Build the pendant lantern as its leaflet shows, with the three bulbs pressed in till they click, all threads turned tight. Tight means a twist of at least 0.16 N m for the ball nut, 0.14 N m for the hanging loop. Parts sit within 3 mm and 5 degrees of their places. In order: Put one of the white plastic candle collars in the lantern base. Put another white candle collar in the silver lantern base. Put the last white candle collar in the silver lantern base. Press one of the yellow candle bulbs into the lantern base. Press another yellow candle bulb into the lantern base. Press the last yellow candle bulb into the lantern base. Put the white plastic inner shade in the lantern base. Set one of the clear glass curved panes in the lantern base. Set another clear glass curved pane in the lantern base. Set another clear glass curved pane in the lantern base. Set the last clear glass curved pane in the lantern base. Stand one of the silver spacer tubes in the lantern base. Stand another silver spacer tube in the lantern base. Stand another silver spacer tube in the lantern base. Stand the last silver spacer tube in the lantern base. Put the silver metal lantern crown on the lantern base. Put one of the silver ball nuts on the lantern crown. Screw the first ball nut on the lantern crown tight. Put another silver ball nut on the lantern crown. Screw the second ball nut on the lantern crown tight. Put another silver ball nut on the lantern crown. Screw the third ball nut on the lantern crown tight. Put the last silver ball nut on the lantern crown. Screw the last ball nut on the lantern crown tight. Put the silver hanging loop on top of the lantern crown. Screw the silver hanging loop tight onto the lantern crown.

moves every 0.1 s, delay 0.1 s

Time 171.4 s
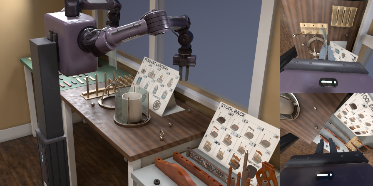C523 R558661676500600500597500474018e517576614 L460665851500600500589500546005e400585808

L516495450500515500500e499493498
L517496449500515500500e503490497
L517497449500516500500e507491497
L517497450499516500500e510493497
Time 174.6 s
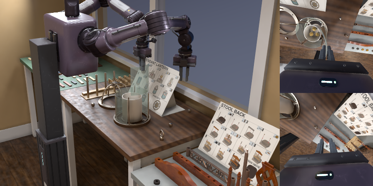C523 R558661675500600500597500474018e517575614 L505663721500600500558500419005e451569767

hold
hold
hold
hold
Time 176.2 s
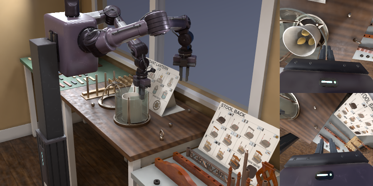C523 R558661675500600500597500474018e517575614 L505708721500600500558500419005e461594764

hold
hold
hold
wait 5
L498502500
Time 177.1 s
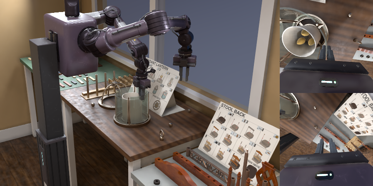C523 R558661675500600500597500474018e517575614 L505708721500600500558500419005e461595764

L499505500
L499506501
L499505501
L498503500
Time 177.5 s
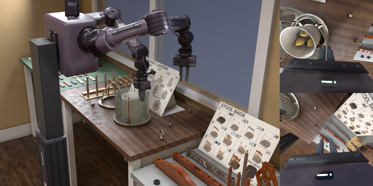C523 R558661675500600500597500474018e517575614 L505711722500600500558500419005e461597764

hold
hold
hold
L498501500
L499503500500500500513
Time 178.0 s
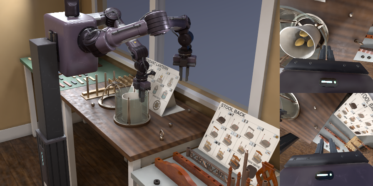C523 R558661675500600500597500474018e517575614 L505711721500600500558500419005e461597764

L499502501
hold
L498499501
hold
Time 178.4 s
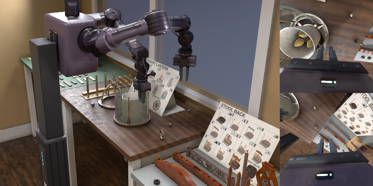C523 R558661675500600500597500474018e517575614 L505712722500600500558500419018e461598764

hold
L498497500
L498484500
L498471502500500500514
L495472510
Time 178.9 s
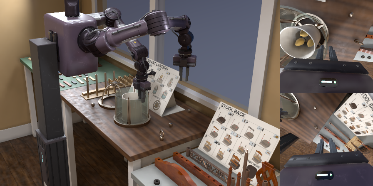C523 R558661675500600500597500474018e517575614 L505707722500600500558500419018e460593765

L490480520
L485488534499499500500
L482493545499498500500e479489530
L480495550e477488528
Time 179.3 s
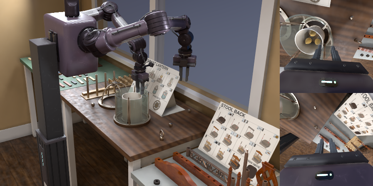C523 R558661675500600500597500474018e517575614 L502700730500600500559500419032e455589773

L480494550500499500500
L479495550
L479496549500499500500e470499528
L480497550500498500500e468508529
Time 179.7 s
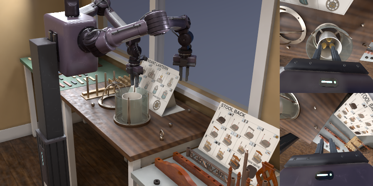C523 R558661675500600500597500474018e517576614 L492698756500600500561499420032e439584790

L480499551e466513528
L480501551500499500500e467515524
L480501551e468514520
L479501550501498500500e470513516
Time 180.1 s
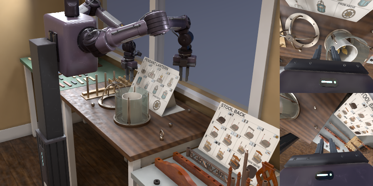C523 R558661675500600500597500474018e517576614 L485697775500600499562499422032e426588800

L479501549e471512513
L480501549500499500500e474510510
L480501550500499500500e477512508
L480502550500498500500
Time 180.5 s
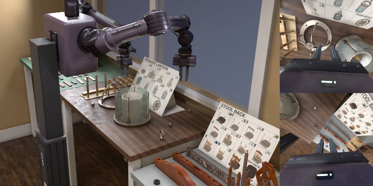C523 R558661675500600500597500474018e517575614 L476698801500600500564499423032e409594808

L480502550
L481501549501499500500e487509503
L480501549501499500500
L480501549500498500500
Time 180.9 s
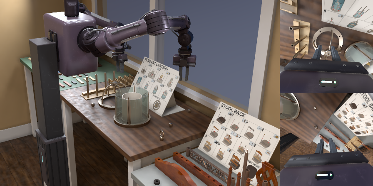C523 R558661675500600500597500474018e517576614 L467699823500600500565500424032e401597810

L481501549
L482501547e506509500
L483502542501499500500e509511499
L488507528
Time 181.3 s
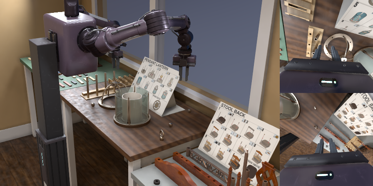C523 R557661675500600500597500474018e517576614 L459700845500600499567499425032e401600810

L494510514
L497507505
hold
L499499498
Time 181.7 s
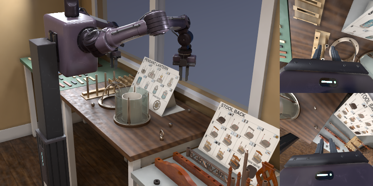C523 R558661675500600500597500474018e517576614 L457704852500600500567500426032e403602809

hold
hold
hold
hold
hold
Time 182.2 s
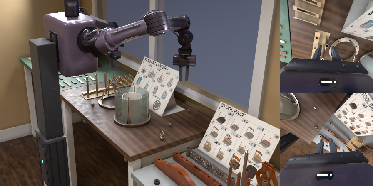C523 R558661675500600500597500474018e517576614 L457704852500600500567500426032e403602809

L500499497
hold
hold
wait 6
L499509498
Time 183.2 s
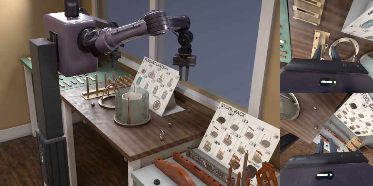C523 R557661675500600500597500474018e517576614 L457704851500600500567500426032e403602809

L499519498
L499524498
L499525498
L499523499500500500500
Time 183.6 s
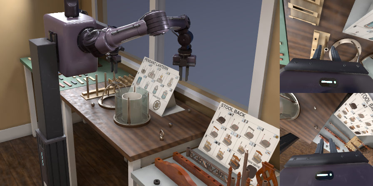C523 R558661675500600500597500474018e517576614 L457713851500600500567500426032e405606809

L499518499
L499510498
hold
hold
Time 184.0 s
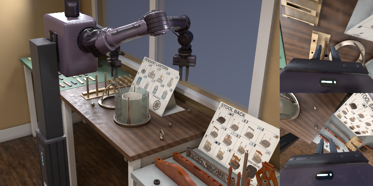C523 R558661675500600500597500474018e517576614 L457720851500600499567500426032e408611808

L498498499500500500468
L499499499
hold
L499499499
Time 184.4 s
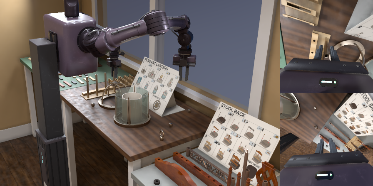C523 R557661675500600500597500474018e517576614 L457720851500600499567500426018e408611808

hold
hold
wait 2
L499482499
L500464497
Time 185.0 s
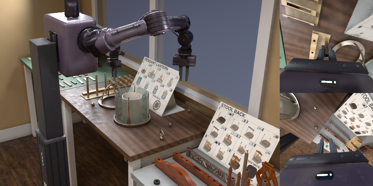C523 R558661675500600500597500474018e517576614 L457719851500600499567500426013e408611808

L504456488
L509457478
L515462467
L519467460500499501500
